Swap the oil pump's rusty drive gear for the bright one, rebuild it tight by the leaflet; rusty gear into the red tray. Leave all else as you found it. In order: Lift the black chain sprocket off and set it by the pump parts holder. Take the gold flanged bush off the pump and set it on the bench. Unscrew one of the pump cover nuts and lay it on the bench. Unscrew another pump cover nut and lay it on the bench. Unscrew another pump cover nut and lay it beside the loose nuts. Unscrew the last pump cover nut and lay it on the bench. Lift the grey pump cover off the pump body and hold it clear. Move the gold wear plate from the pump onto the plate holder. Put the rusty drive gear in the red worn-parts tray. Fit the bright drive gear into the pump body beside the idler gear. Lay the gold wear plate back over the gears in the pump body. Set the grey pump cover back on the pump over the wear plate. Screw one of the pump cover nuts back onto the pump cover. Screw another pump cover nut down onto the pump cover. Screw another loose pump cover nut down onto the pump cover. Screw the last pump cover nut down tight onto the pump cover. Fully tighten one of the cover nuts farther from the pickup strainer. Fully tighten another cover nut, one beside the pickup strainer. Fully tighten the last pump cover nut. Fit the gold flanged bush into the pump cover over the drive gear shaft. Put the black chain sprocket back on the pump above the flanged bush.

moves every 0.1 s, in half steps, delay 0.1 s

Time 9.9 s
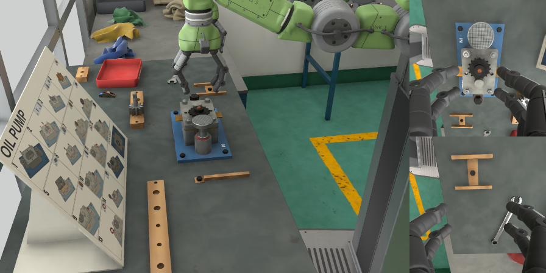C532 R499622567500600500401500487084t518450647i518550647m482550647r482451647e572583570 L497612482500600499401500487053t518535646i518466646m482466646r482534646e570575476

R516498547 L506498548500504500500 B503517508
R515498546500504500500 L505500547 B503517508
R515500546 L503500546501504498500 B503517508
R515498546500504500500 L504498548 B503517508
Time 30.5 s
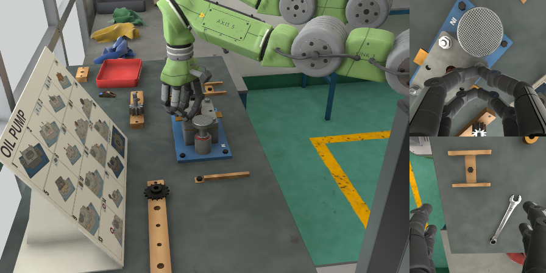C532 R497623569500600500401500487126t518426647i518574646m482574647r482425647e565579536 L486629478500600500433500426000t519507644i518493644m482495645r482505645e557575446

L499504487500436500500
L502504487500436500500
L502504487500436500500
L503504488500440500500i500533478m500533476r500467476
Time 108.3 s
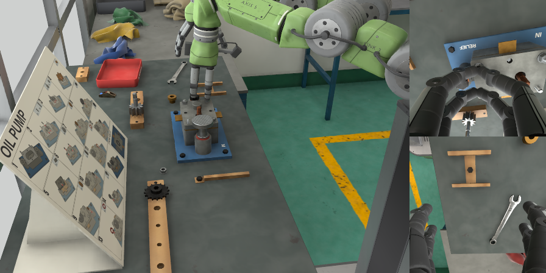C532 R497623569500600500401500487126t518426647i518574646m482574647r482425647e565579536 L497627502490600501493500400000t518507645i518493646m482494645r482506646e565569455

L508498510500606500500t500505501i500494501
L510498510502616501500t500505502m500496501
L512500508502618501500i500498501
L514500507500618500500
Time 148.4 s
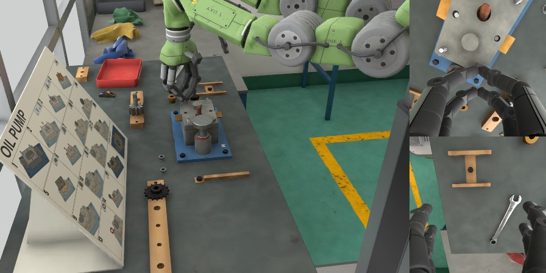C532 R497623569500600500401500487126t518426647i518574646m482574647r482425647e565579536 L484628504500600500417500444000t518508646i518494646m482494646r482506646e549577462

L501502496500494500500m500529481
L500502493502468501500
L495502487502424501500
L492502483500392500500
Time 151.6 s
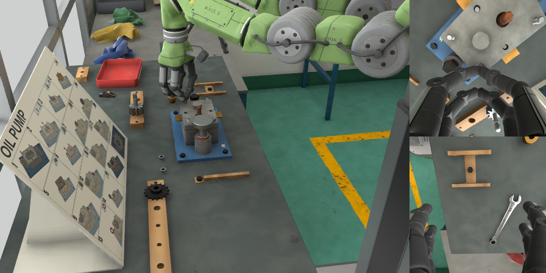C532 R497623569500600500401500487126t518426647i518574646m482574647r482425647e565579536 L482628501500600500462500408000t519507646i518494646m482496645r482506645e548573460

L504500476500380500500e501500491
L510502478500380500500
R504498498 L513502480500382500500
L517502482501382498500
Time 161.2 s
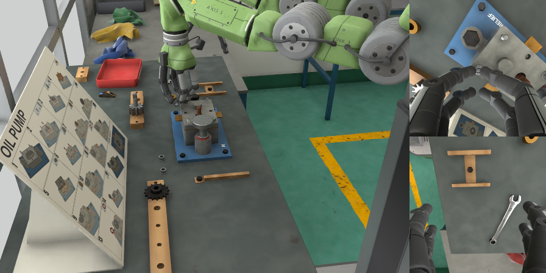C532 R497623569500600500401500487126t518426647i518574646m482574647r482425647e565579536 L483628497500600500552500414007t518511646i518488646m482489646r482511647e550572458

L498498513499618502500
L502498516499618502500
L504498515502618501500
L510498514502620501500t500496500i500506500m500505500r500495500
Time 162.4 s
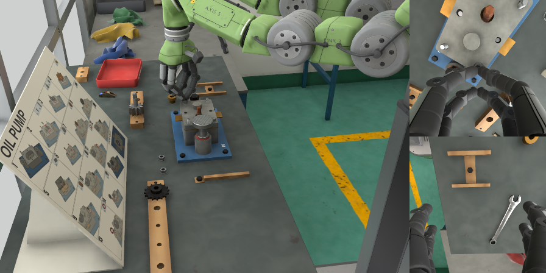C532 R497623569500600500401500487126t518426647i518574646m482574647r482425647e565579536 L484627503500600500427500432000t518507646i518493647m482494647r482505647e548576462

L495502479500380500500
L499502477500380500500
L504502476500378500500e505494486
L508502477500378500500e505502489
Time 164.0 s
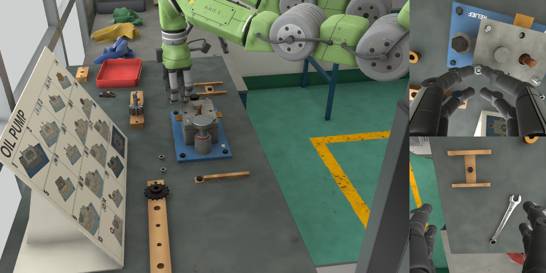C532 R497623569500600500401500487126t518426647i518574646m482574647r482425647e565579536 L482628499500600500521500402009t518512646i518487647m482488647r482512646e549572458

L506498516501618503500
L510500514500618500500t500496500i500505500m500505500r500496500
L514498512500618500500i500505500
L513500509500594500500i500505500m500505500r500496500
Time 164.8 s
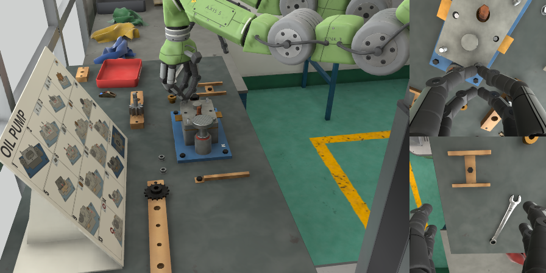C532 R497623569500600500401500487126t518426647i518574646m482574647r482425647e565579536 L484627503500600500417500444000t519506647i518491647m482493648r482507647e548576462

Lt500487492i500525487m500524486r500478487
Lt500481487i500533479m500532478r500469479
L502502497500494500500m500531479r500470480
L500502493500468500500r500471481
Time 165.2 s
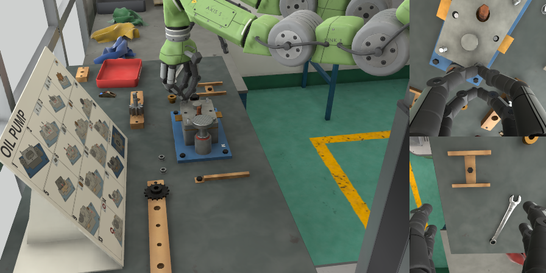C532 R497623569500600500401500487126t518426647i518574646m482574647r482425647e565579536 L484627503500600500418500443000t519506646i518493646m482495646r482505646e549576461

L493502488500424500500i500531480m500530480
L492502483500392500500
L495502479500380500500e496492492
L500502478500380500500
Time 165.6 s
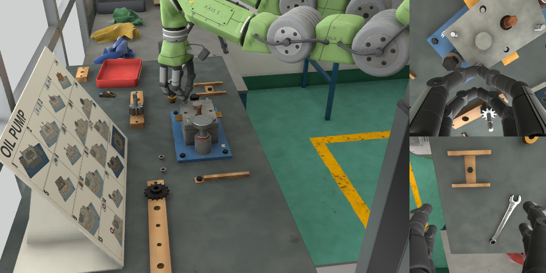C532 R497623569500600500401500487126t518426647i518574646m482574647r482425647e565579536 L482627501500600500471500404000t519507646i518493646m482495646r482505646e548574460

L505502479500380500500
L509502480501380498500
L513502480501380498500
L517502482498378499500
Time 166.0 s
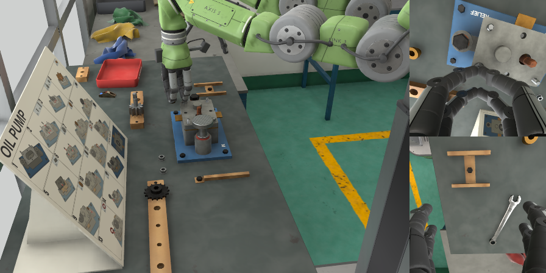C532 R497623569500600500401500487126t518426647i518574646m482574647r482425647e565579536 L482627497500600501555501416000t519507646i518493646m482495646r482505646e550572457

L521502487498380499500e512496493
L518502491500408500500t500482490i500528483m500527483r500474484
L512502496501456498500t500491495i500516491m500515492r500486492
L504500501499514497500t500501499i500501498m500499499r500501499
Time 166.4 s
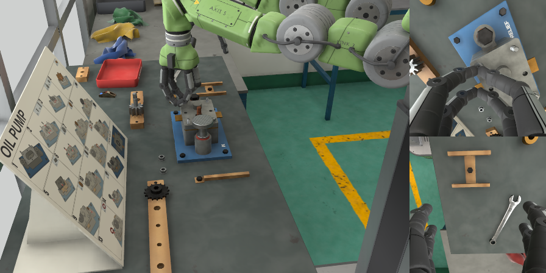C532 R497623569500600500401500487126t518426647i518574646m482574647r482425647e565579536 L485627495499600501594501465000t519506646i518493646m482495646r482505646e552571456

L496500507498572499500t500506501i500495501m500493501r500507501
L492500512500608500500i500494501
L494498513500620500500i500494501
L495498514502620501500t500503501
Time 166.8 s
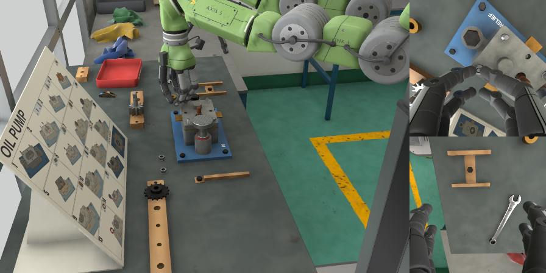C532 R497623569500600500401500487126t518426647i518574646m482574647r482425647e565579536 L483628497501600500561500420006t519511646i518489647m482490647r482511646e550572457

L498498513502618501500i500499500m500499500
L501498513501618503500i500501500
L504498515501618503500
L509500516500618500500t500494500i500505500m500506500r500495500
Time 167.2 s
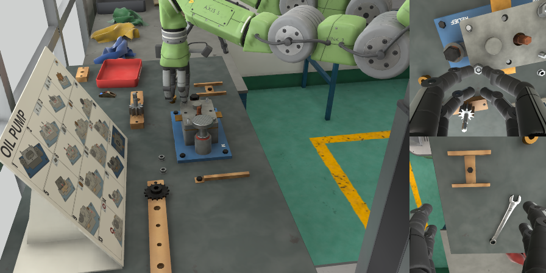C532 R497623569500600500401500487126t518426647i518574646m482574647r482425647e565579536 L482628501500600500468500405009t519513647i518487647m482488647r482512647e548574460

L513498513500618500500i500505500
L513500509500594500500t500499500i500505500r500494500
L509502504500550500500t500502499i500506499m500504499r500495499
Lt500494498i500507497m500508497r500493497e500512500
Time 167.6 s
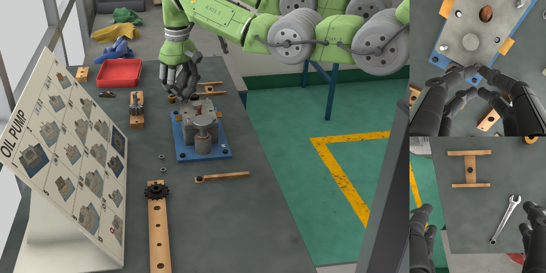C532 R497623569500600500401500487126t518426647i518574646m482574647r482425647e565579536 L484627503501600500417501444002t519510647i518492647m482493647r482507647e548575462

L502502497502496501500t500484493i500518490m500519489r500482490
L498502492502464501500t500477488i500528482m500529481r500472482
L495502487500420500500t500478487i500529481m500531479r500470480
L492502483498390499500m500530480r500471481
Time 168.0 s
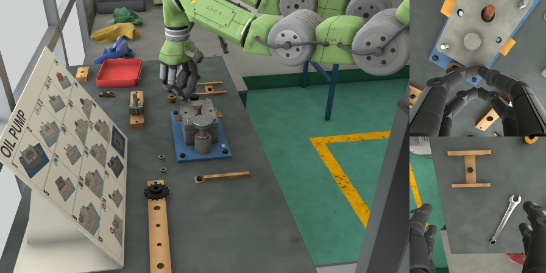C532 R497623569500600500401500487126t518426647i518574646m482574647r482425647e565579536 L484627503500600501427500432000t519507646i518493646m482495646r482505646e549576461

L495502479500380500500m500529481e496492492
L500502478500380500500e500500490
L506502477500380500500
L510502478500378500500
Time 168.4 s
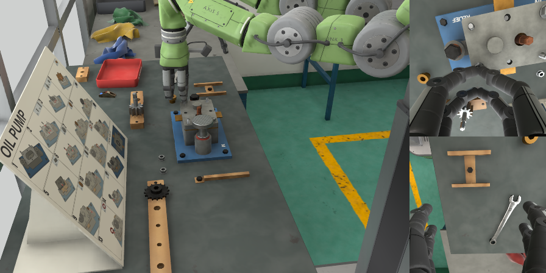C532 R497623569500600500401500487126t518426647i518574646m482574647r482425647e565579536 L482627499500600500503500400000t519507646i518493646m482495646r482505645e548574460

L513502480501378498500
L517502482501378498500
L521502487499378497500
L518502491498406499500t500480489i500527483m500527483r500474484
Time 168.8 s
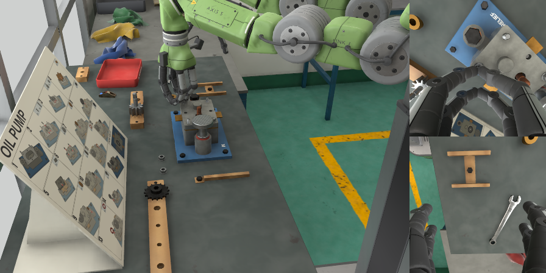C532 R497623569500600500401500487126t518426647i518574646m482574647r482425647e565578536 L484627495500600501585501447000t518507646i518493646m482495646r482505645e551572456

L512500496t500490495i500515492m500514492r500486492
L504500501500516500500t500501499i500500499m500498499r500501499
L496500507500570500500t500506501i500495501m500493501r500507501
L493500510500604500500t500506501i500494501
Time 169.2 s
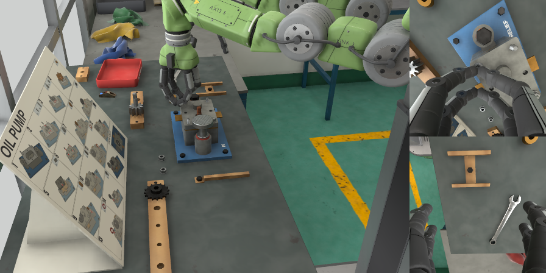C532 R497623569500600500401500487126t518426647i518574646m482574647r482425647e565578536 L484627496500600500583501444000t518507645i518492646m482493646r482507645e551571457

L492498512500618500500i500494501
Re497498501 L494498513500620500500t500503501i500497501e484512513
L497498515500618500500i500499500
L503500514500618500500i500501500
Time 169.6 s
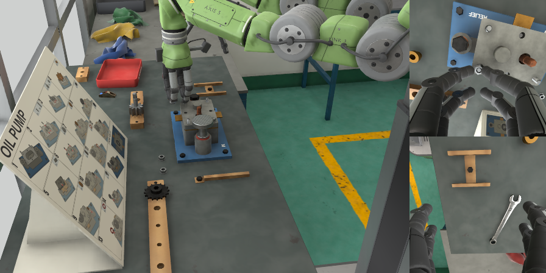C532 R497623569500600500401500487126t518426647i518574646m482574647r482425647e565578536 L482628499501600500511500401010t518513647i518487647m482489647r482512646e548574459

L504496515502618501500
L510498514501618503500t500499500i500506500m500505500r500495500
L513500513501618503500
L513502509500592500500i500506500m500505500
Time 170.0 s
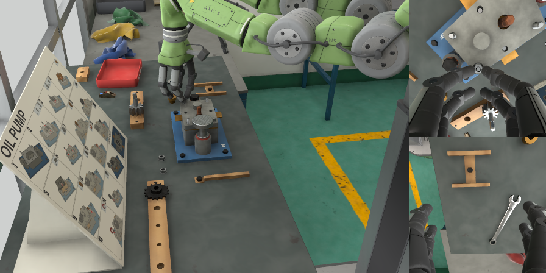C532 R497623569500600500401500487126t518426647i518574646m482574647r482425647e565578536 L483627503500600500431500428006t518512647i518490647m482491647r482509647e548576461

L508500503500546500500i500501500m500505500r500495500
Re496510502 L504500498t500493497i500509495m500508496r500492496e499498502
hold
Lt500492498i500510496m500508496r500492496
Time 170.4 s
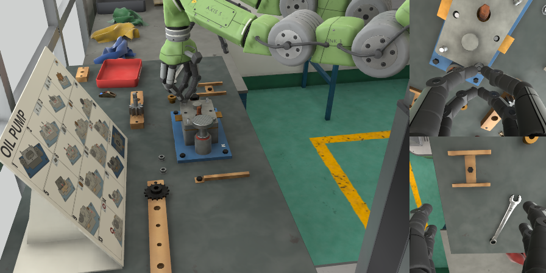C532 R497623569500600500401500487126t518426647i518574646m482574647r482425647e565579536 L484627503500600500417500444000t518508645i518493646m482494646r482506646e549576461

L502500497500500500500t500495498i500510496m500509496r500491496
Lt500495498i500511495m500510495r500490495
Lt500494497i500513494m500512494r500489495
L502500497500498500500t500493497i500514494m500513494r500487494
L501500496500496500500t500492496i500515493m500514493
L500500493500474500500t500491496i500516492m500515493r500485493
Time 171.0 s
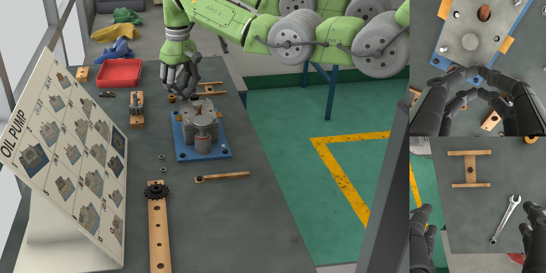C532 R497623569500600500401500487126t518426647i518574646m482574647r482425647e565579536 L484627503500600500418500443000t518507645i518494646m482495646r482506646e548576462

L495500489500434500500t500490495i500517491m500516492r500484492
L494500484500406500500t500489495i500519490m500517491r500483491
L495500482500398500500m500519490r500482490
L499500480500398500500t500488494i500521489r500480490
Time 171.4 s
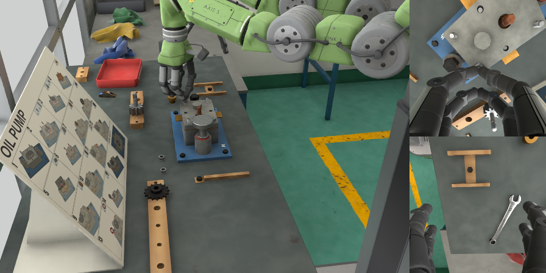C532 R497623569500600500401500487126t518426647i518574646m482574647r482425647e565579536 L482627501500600500463501407000t518507646i518494646m482495646r482506645e548573460

L502500479500396500500t500487493i500522488m500521488r500479489
L504500483500420500500t500488494i500520489m500518490r500482490
Lt500495497i500510494m500509495r500491495
L506500499500514500500t500502500i500499499m500497500r500502500
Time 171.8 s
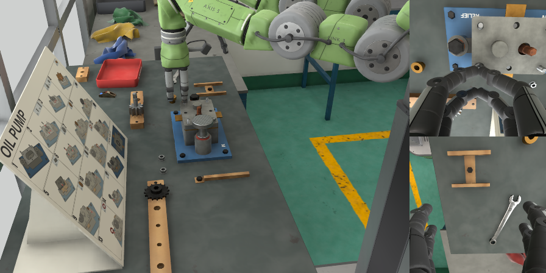C532 R497623569500600500401500487126t518426647i518574646m482574647r482425647e565579536 L482627499500600501516501401000t518507645i518494646m482495646r482505645e548571459

L506498506499564502500t500505501i500495500m500493501r500506501
L507498512499594502500t500506502i500494501r500506501
L508498513500602500500t500506502i500494501
L510498514500602500500t500497501i500503501m500504501r500496501
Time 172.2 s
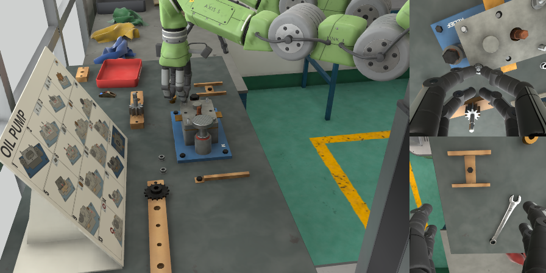C532 R497623569500600500401500487126t518426647i518574646m482574647r482425647e565579536 L483627501500600500469500405006t518512646i518489646m482489646r482511646e548572460

L511498512500604500500t500495500i500504500m500505500r500496500
L512500508500582500500t500494500i500505500r500495500
L509500501502542501500t500501499i500506499m500505499r500495499
Lt500491496i500512495m500512495r500488495
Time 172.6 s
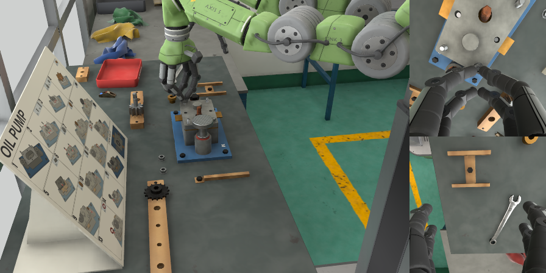C532 R497623569500600500401500487126t518426647i518574646m482574647r482425647e565579536 L484627503500600500417500444001t518508647i518492647m482493647r482507647e549575461

L502502497500496500500t500483491i500523487m500524487r500477487
L497502493500466500500t500477488i500530481m500532480r500469480
L493502488500422500500
L492502483500392500500m500530480
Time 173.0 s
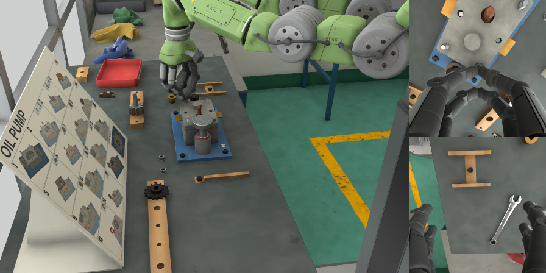C532 R497623569500600500401500487126t518426647i518574646m482574647r482425647e565579536 L483627503500600501434500425000t518507646i518493646m482496646r482505646e548573461

L495502479500382500500
L499502480500380500500
L503502478500378500500
L505502482500404500500
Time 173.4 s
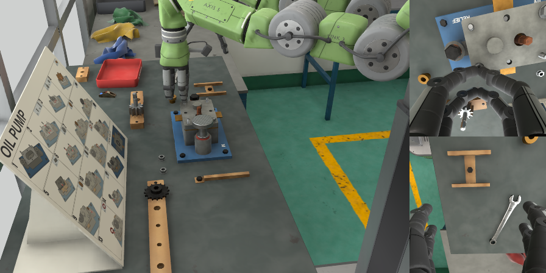C532 R497623569500600500401500487126t518426647i518574646m482574647r482425647e565579536 L482627499500600501513501401000t518507646i518493646m482496646r482505646e549570459

L505502489500450500500
hold
hold
L504502498
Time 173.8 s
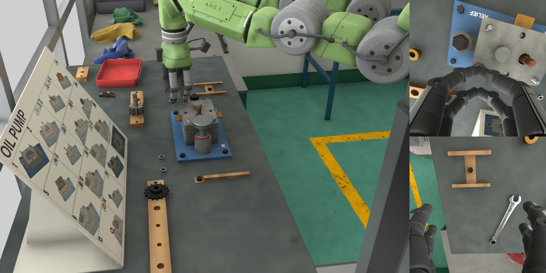C532 R497623569500600500401500487126t518426647i518574646m482574647r482425647e565579536 L482627498500600500534501406000t518507646i518493646m482496646r482505646e549569458

Lt501481489i500527483m500526483r500473483
Lt501492495i500513492m500512492r500487492
Lt500505499i500497498m500495499r500504499
Lt500509501i500491501m500489501r500511501
Lt500511501i500489501
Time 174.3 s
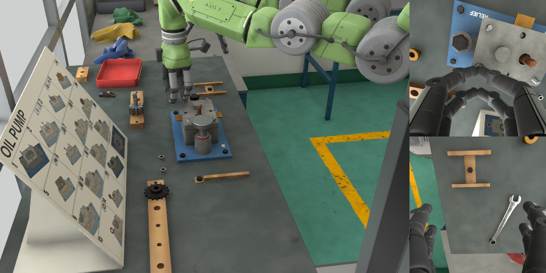C532 R497623569500600500401500487126t518426647i518574646m482574647r482425647e565579536 L482627498500600500534500406000t518508645i518493645m482493645r482507645e549569458

Lt500510503i500492502
Lt500504501
Lt500499500r500501500
L503496495500486500500m500499500
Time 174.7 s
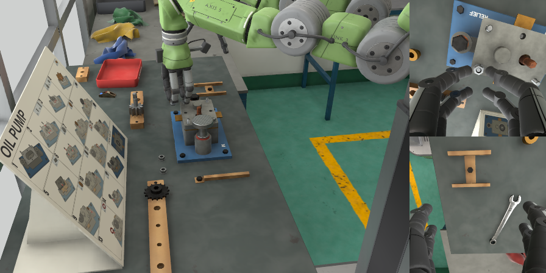C532 R497623569500600500401500487126t518426647i518574646m482574647r482425647e565579536 L482628498500600500534500406018t518518647i518484647m482485647r482516647e549569458

L504494493500464500500
L508492491500440500500e503500495
L511492488500418500500e504504493
L513492487501410498500e506506494
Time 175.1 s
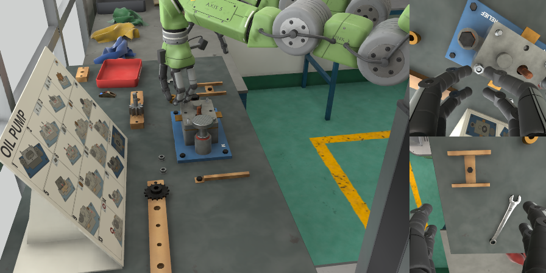C532 R497623569500600500401500487126t518426647i518574646m482574647r482425647e565579536 L483626497500600500569500428016t518516646i518484647m482484647r482516647e550569457

L515492488501412498500e505504496
L513494492500434500500
L506496494500468500500
L504500498
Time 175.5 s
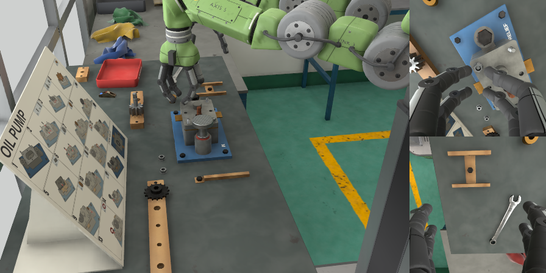C532 R497623569500600500401500487126t518426647i518574646m482574647r482425647e565579536 L485626495500600501594500466016t518516646i518484647m482484647r482516647e552570456

hold
hold
L503498499500510500500
L502498501500520500500
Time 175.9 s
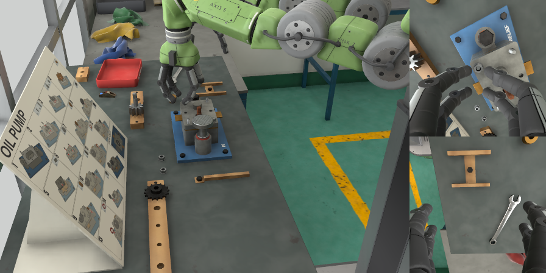C532 R497623569500600500401500487126t518426647i518574646m482574647r482425647e565579536 L485626495500600501594500466016t518516646i518484647m482484647r482516647e552570456

L499498502499536502500
L496500502499552502500
L494500506500566500500
L494502506500574500500
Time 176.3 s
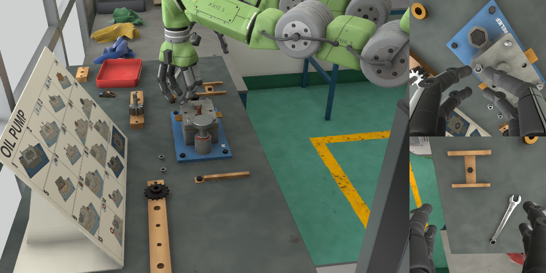C532 R497623569500600500401500487126t518426647i518574646m482574647r482425647e565579536 L484626496500600500579500439016t518516646i518484647m482484647r482516647e551570457

L494504506500568500500
L498508503500556500500
L499506502502538501500
L503510499502522501500t500497500i500503500m500503500r500497500
